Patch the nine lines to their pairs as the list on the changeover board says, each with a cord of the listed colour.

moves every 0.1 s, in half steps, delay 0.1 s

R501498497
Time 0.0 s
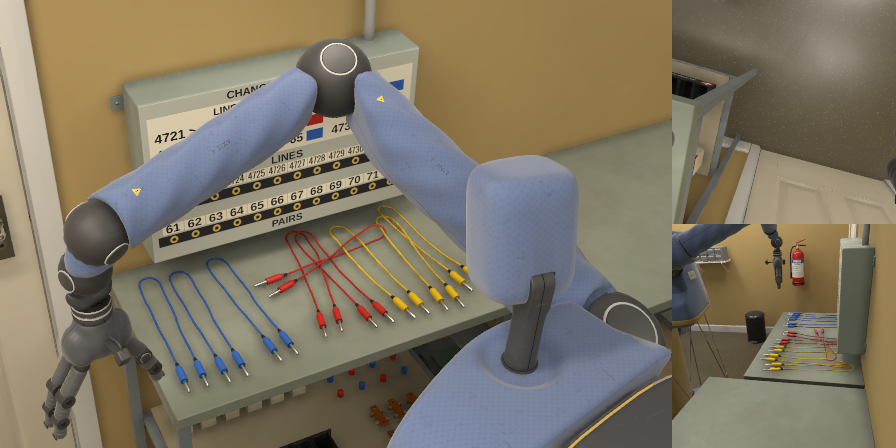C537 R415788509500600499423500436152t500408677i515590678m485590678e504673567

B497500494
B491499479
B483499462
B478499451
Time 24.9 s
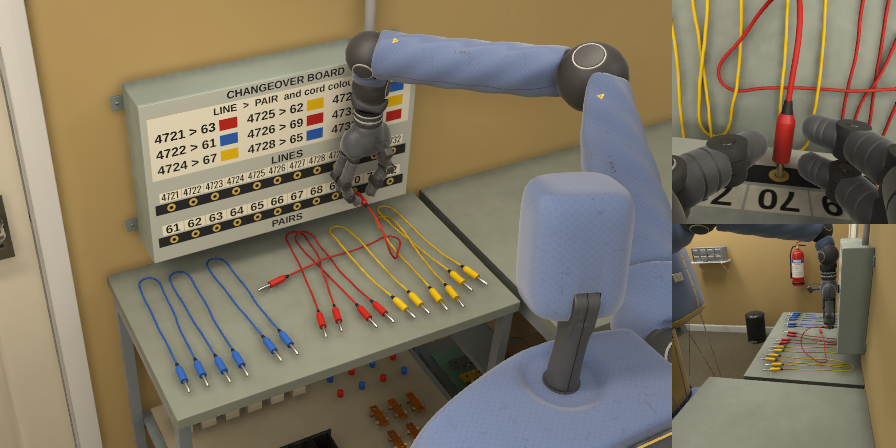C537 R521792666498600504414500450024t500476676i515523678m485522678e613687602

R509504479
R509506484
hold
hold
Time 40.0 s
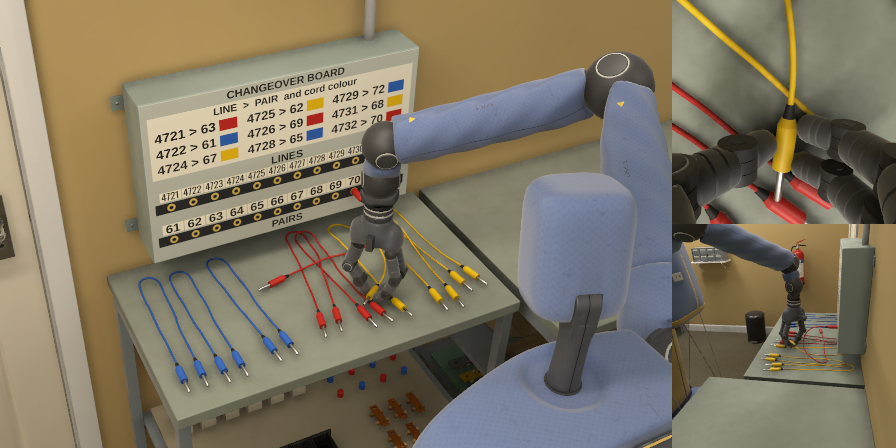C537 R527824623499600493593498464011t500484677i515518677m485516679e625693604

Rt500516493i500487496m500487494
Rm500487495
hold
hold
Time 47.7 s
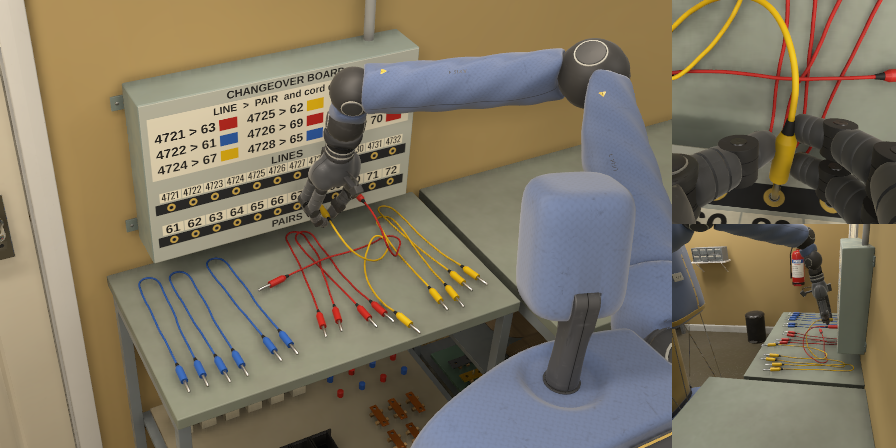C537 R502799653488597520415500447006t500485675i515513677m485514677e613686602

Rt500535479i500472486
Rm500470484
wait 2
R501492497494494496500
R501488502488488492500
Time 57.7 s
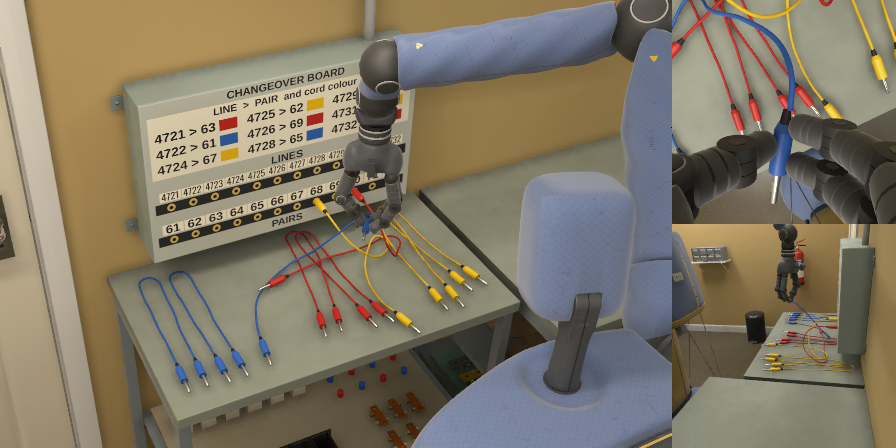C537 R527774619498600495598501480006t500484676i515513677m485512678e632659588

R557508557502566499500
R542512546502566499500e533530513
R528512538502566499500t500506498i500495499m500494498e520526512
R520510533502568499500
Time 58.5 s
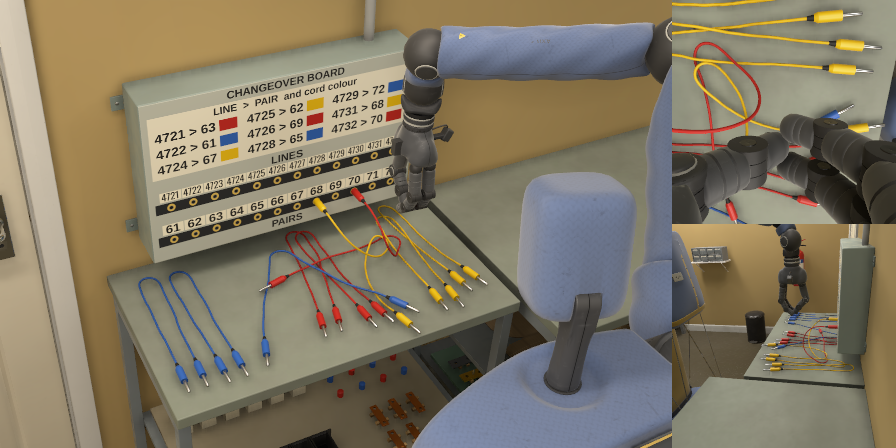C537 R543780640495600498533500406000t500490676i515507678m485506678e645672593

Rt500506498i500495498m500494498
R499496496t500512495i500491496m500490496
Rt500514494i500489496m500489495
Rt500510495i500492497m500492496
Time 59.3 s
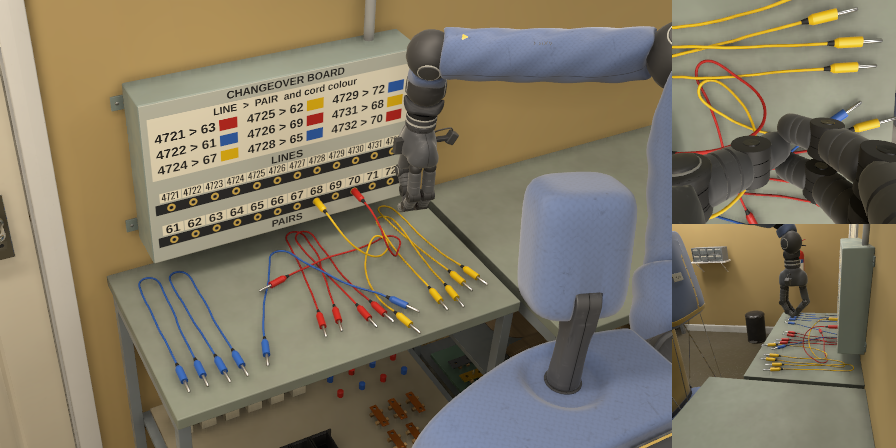C537 R544781639496600499536500407000t500491675i515507676m485507677e645672593

R497510475500436500500m500513501e490492497
R495512472500430500500e488488496
R493510473500428500500i500502500e486490497
R494510474500428500500e484490498
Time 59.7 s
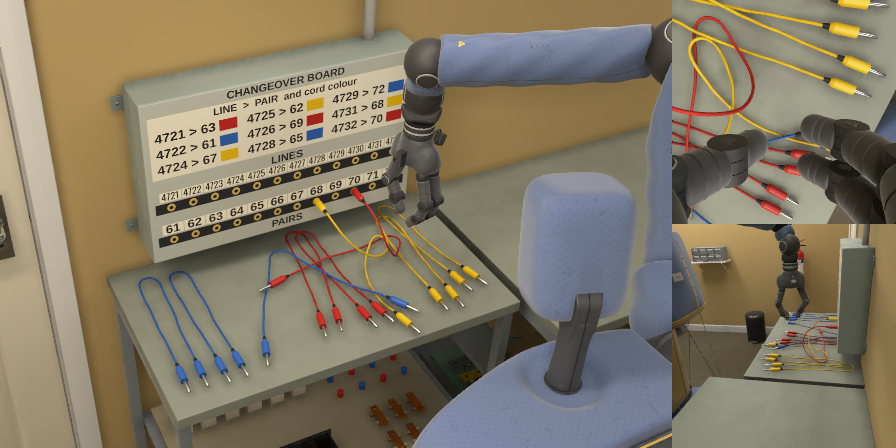C537 R543783634497600497577500436023t500476677i515522678m485522678e642669592

R496512474500428500500e484490498
R495512472500426500500e487498501
R495512472500426500500e494518511
R495512472500426500500e493516509
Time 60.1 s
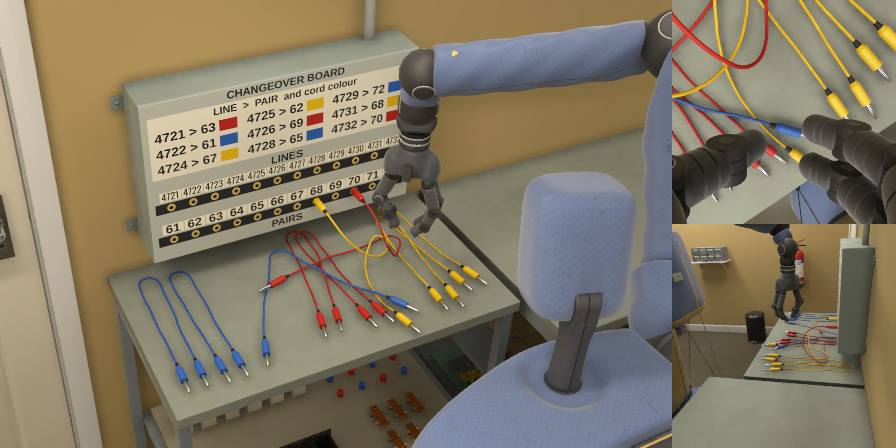C537 R542787629499600496599500487024t500476677i515522678m485522678e640668592

R496512474500426500500
R493510473500426500500
R493514471500426500500e489516511
R494520470499428498500e493524514
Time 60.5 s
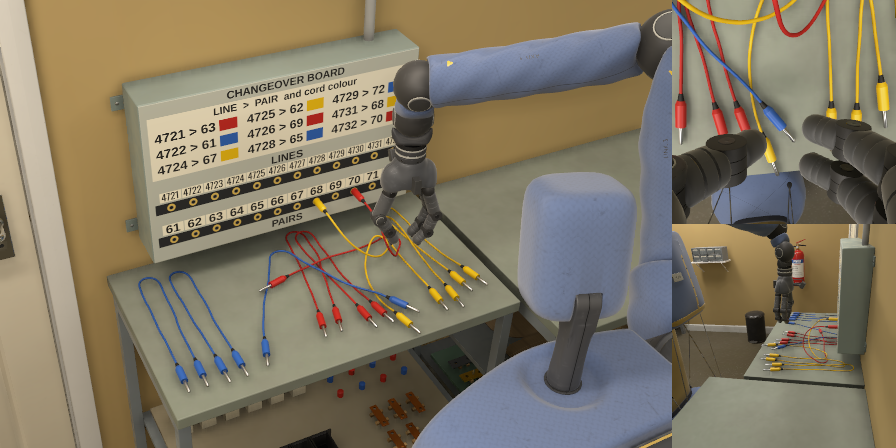C537 R541790623502600496590500543024t500476677i515522678m485523678e638668592

R498530473500430500500e488514509
R496536474500436500500
R497536475500450500500
R496532484500466500500e494524513
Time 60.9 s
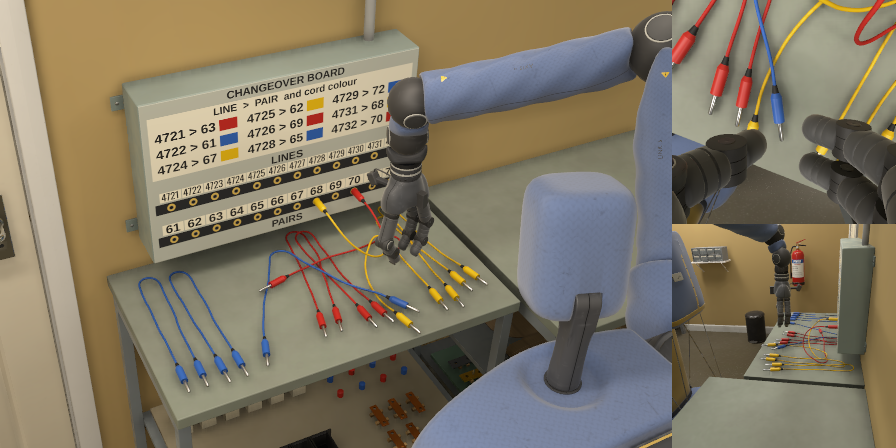C537 R540798618504600498558500582024t500476677i515522678m485523678e635670594

R498518490500482500500e501526513
R500504496500494500500
hold
R499496496
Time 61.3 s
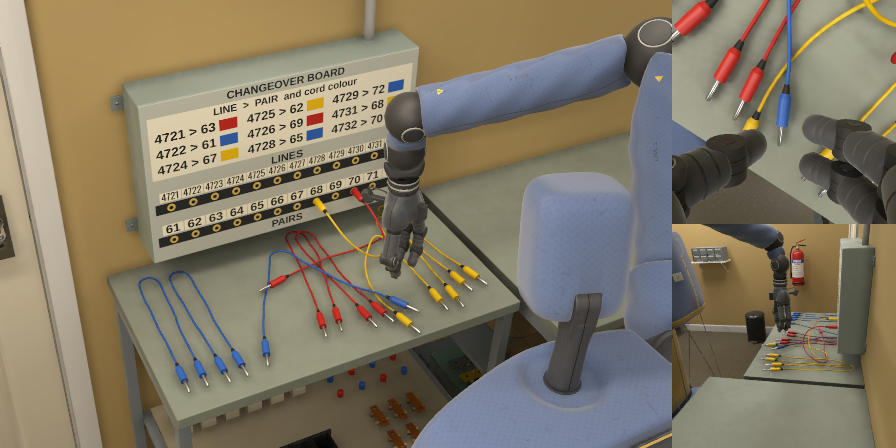C537 R540801617504600498548500588024t500476677i515522678m485523678e635672595

hold
hold
R499512498t500501500i500499500
R501528497499502503500t500505498i500496499m500497499
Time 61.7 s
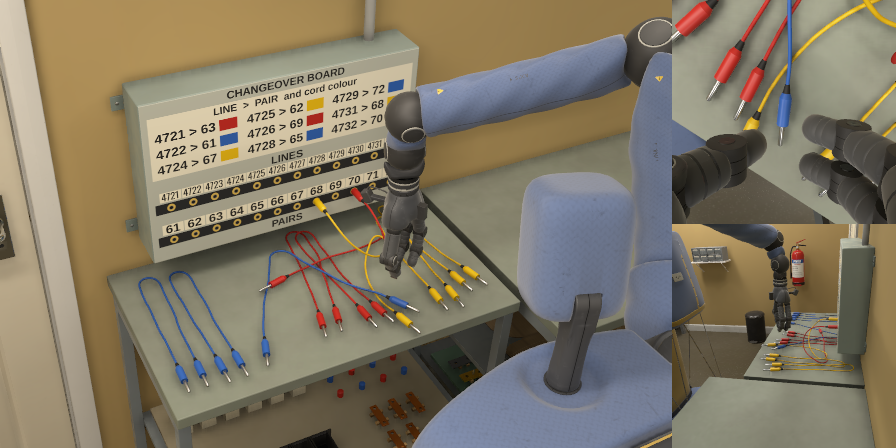C537 R540802617504600498548500588024t500476677i515522678m485523678e635673595

R501550497499504503500t500503500i500497500m500497500e511548522
R503566497499506503500t500505498i500496499m500496499e514574531
R503572497499506503500t500500501i500500501m500499500e516578530
R503566497499504503500e506558521
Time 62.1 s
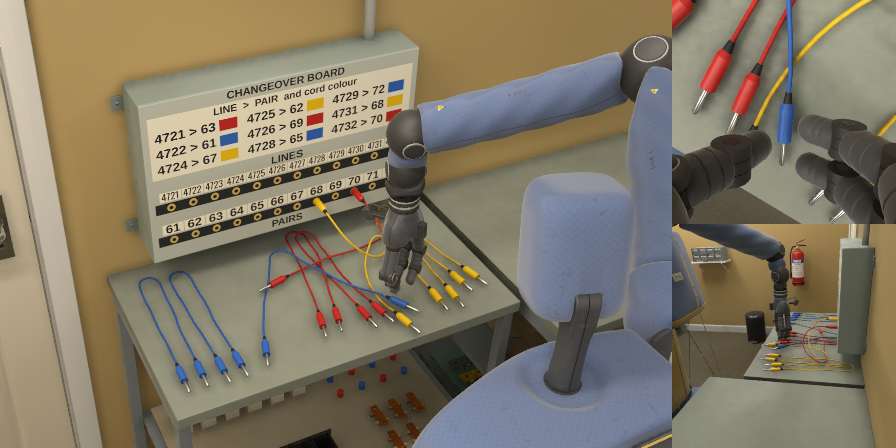C537 R540816616502600496551502586016t500480676i515519678m485519677e637686601

R501550497501502502500i500501500m500500501
R499530496
R499520496
R499516498
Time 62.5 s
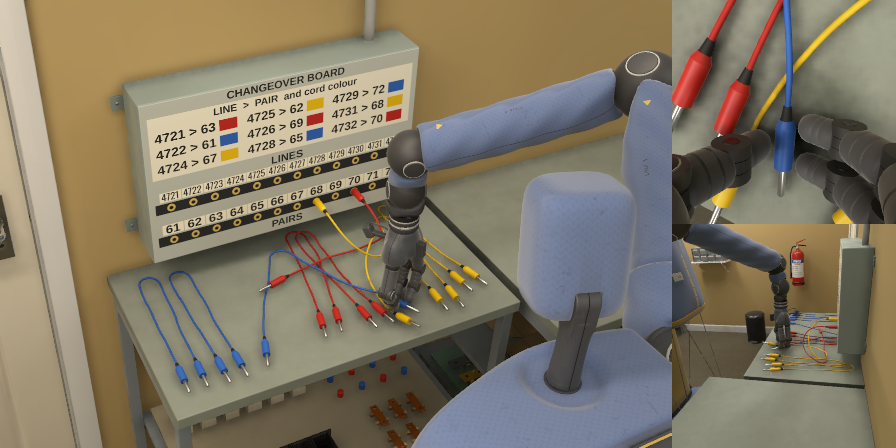C537 R540824616501600496552503586017t500480676i515519678m485520678e637691603

R502516499t500504500i500496500m500495499
Rt500499501m500495500
R502516499m500495500
Ri500496500m500496500
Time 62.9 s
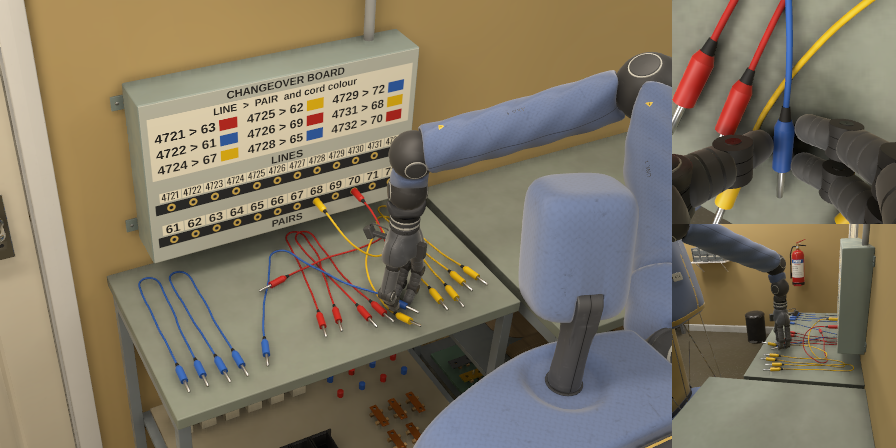C537 R540825616500600496552503586013t500480676i515516677m485515678e637692603

Rm500495500
Rt500499501i500496501m500495500
Rm500501500
Rt500502500i500499500m500498499
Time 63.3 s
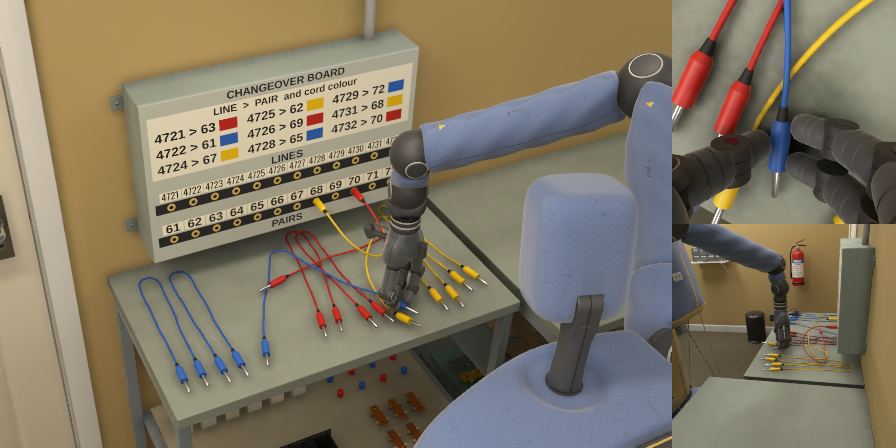C537 R540825616500600496552504586011t500479676i515513678m485512678e638692603

Rt500508497i500495498m500494497
Rt500514495i500491496m500488496
Rt500515495i500490496m500488496
hold
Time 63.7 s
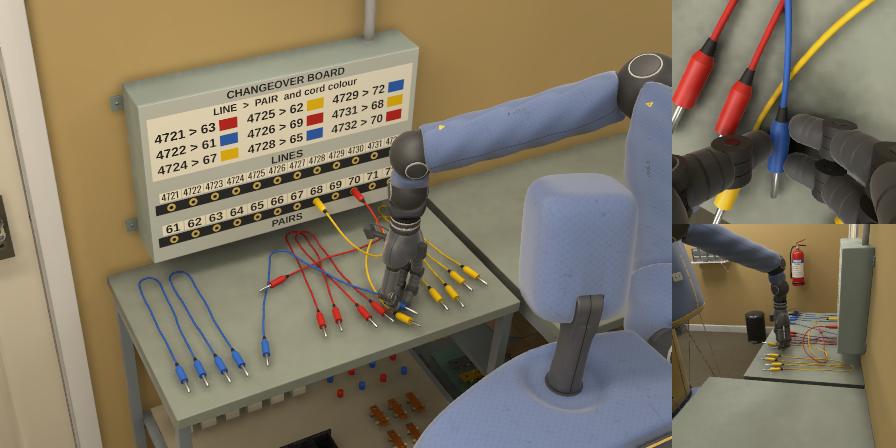C537 R540825616500600496552504586008t500481675i515512677m485510677e638692603

hold
hold
R500500500503504497500
R501484502503508497500
R500458504502516495500
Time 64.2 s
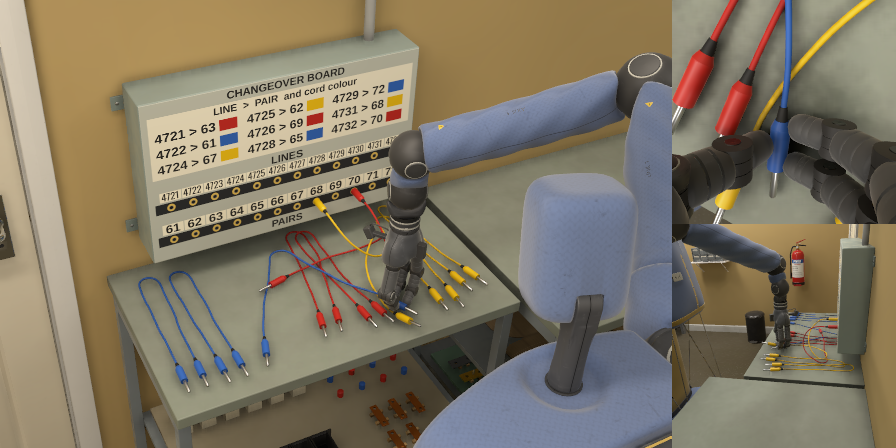C537 R540824616500600496553503585008t500481676i515512677m485511678e637692602

R497430510504526494500
R495416526502546495500e497464488
R493414542501566497500
R492422550501572497500
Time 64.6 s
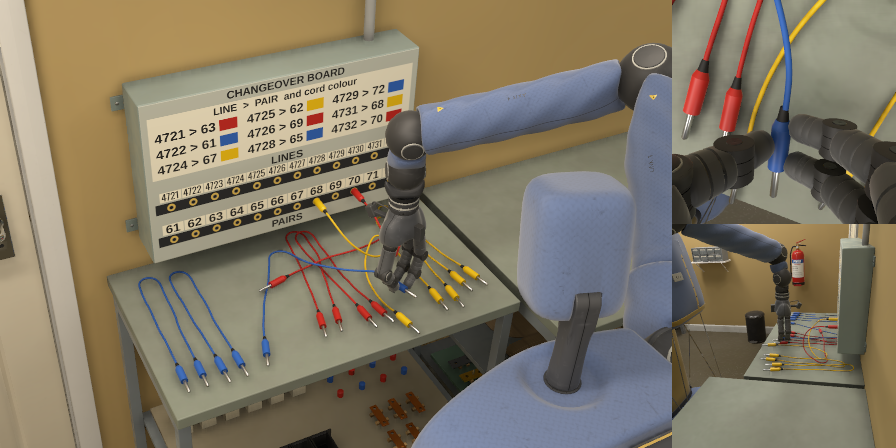C537 R540810621502600496575501567008t500482676i515512677m485511678e638684600

R494430556501574497500
R495436552500574500500
R498442548500576500500e493478492
R501454540502574499500e489468487
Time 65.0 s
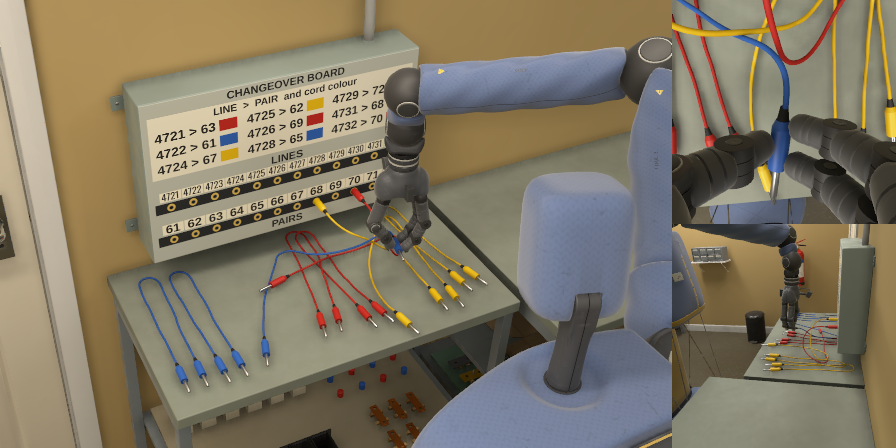C537 R539795634500600495599501515008t500482676i515512677m485511678e638681599

R503464533502574499500e498488494
R507478527502574499500
R511488523502574499500e512506502
R514496518502576499500e510496498
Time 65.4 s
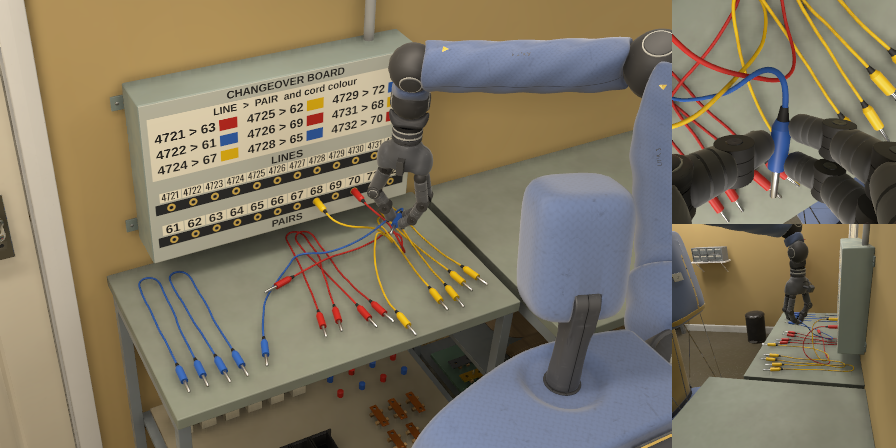C537 R540789641498600496591500459008t500482676i515512677m485511678e639679598

R515494516502576499500e513504499
R513494516502574499500e515518505
R514496518500574500500e518526508
R513496516500574500500e514522507
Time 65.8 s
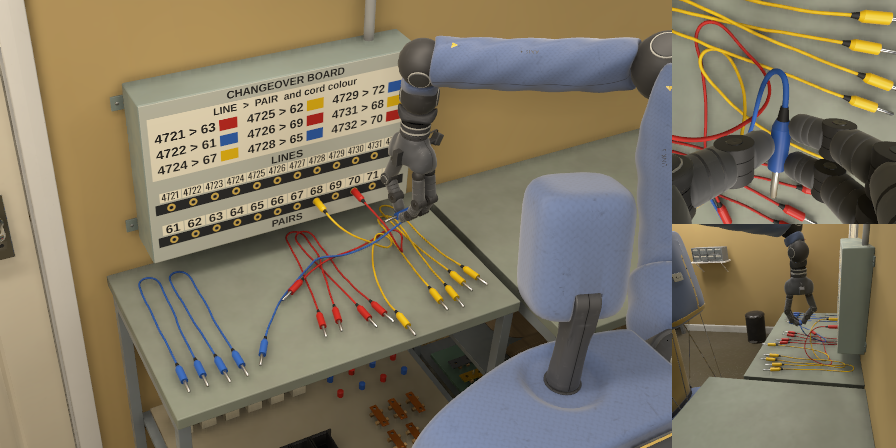C537 R543788646496600498554500416008t500482676i515512677m485511678e643681598

R515498516502576499500e507498497
R513494516502574499500e505492496
R512492515500574500500e507508501
R511496517500574500500e509520507
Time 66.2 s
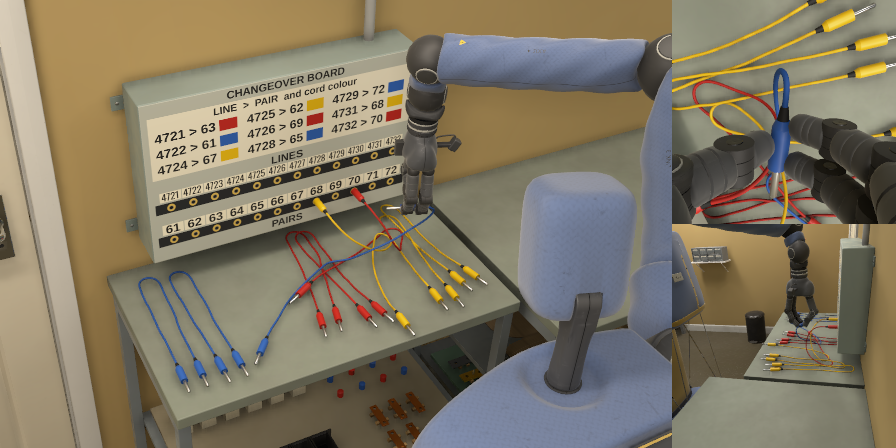C537 R547788650496600500498500400008t500482676i515512677m485511678e645681597

R512500519502574499500e504524509
R507504527502574499500e491504504
R497510536501574502500e477498503
R482518548503570503500e464516512
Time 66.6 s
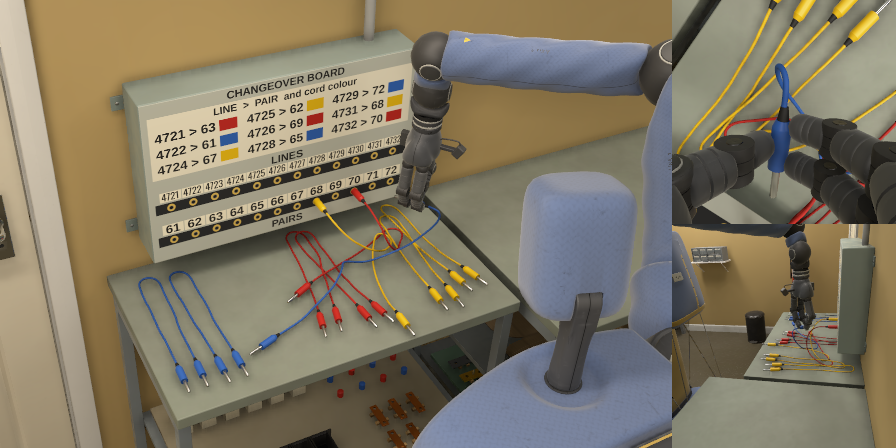C537 R549789656496600502444500417008t500482676i515512677m485511678e643682598

R476528555505562502500e457538521
R478526547503548501500e460534518
R481518533503530501500
R491506514504514500500
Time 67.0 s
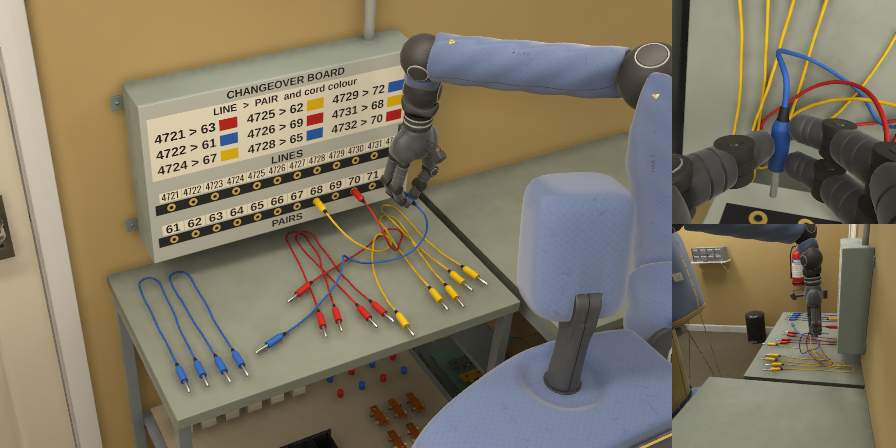C537 R544795668497600505415500447008t500482676i515512677m485511678e635687601

R498498501503504501500
hold
hold
hold
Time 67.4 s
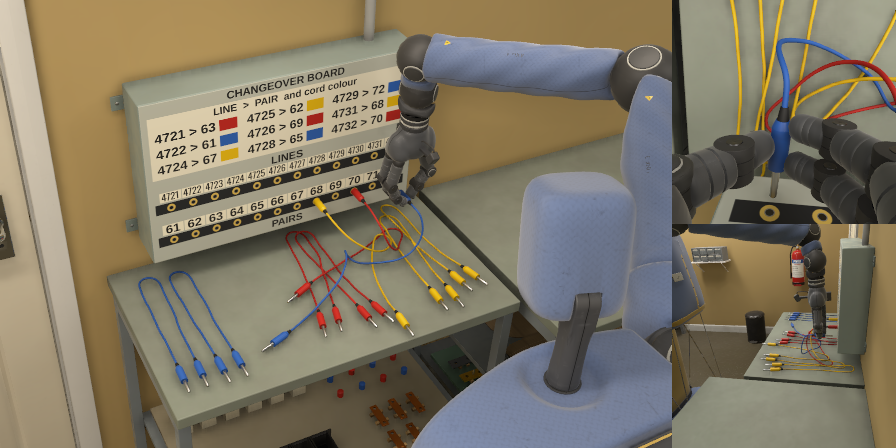C537 R544795669496600506413500451008t500482676i515512677m485511678e635688602

hold
R499496496
hold
R499496498
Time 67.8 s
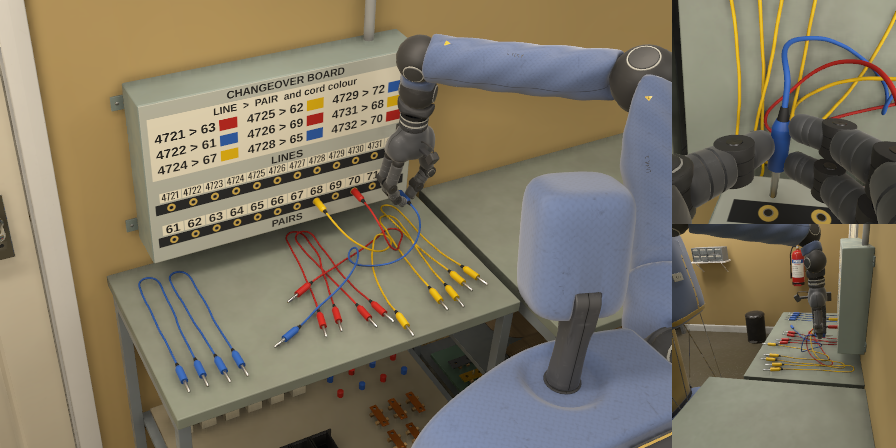C537 R544796669496600506413500450008t500482676i515512677m485511678e635688602

R497496503
R496496510
R494496513
R493496514
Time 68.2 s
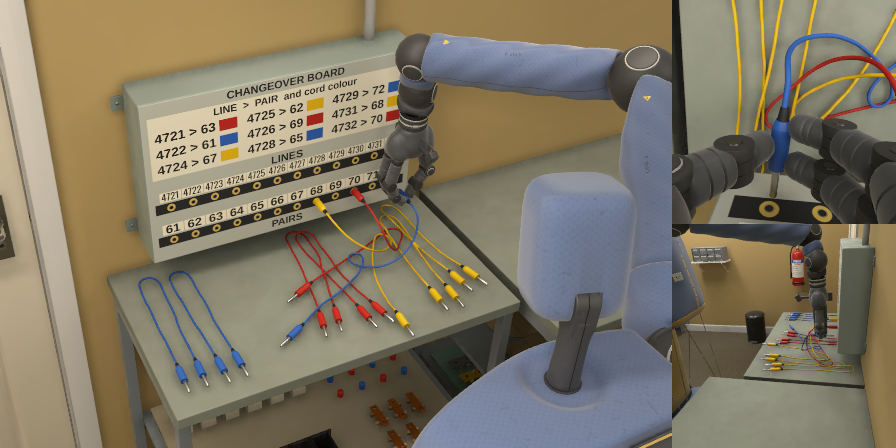C537 R543795671496600506413500450008t500482676i515512677m485511678e633688602

R491496514502498499500
R491496514
R492496512
R492494512
